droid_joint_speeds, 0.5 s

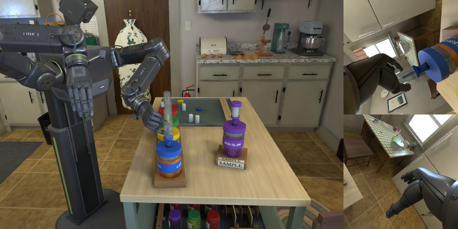R joints 157 54 -140 117 87 -82 88, 478 -309 1185, 0 0 -100, 79 -62 0, 81, tips 13 -10 103, 18 89 104, 3 90 105, -11 90 102, -24 88 86. L joints 104 0 -117 90 23 -60 35, 615 -112 1063, 86 33 -39, -36 93 0, 26, tips 14 -13 104, 15 -65 106, 5 -37 53, -9 -36 47, -19 -35 43. Torso joints 743. Base. Camera 1059 -750 1447, -51 77 -39, 84 54 -2

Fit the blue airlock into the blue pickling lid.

[0.00, 0.00, 0.00, 0.00, 0.00, 0.00, 0.00, 0.00, 0.000, 0.000, 0.000, 0.000, 0.000, 0.000, 0.000, 0.000, 0.000, 0.000, 0.000, 0.000, 0.000, 0.000, 0.000, 0.11, 0.05, 0.10, 0.01, 0.20, 0.06, -0.13, 0.55, -0.001, 0.004, 0.000, -0.001, -0.004, 0.000, 0.000, 0.000, 0.012, 0.000, 0.005, 0.011, 0.001, 0.003, 0.009, 0.000, 0.000, 0.000, 0.000]
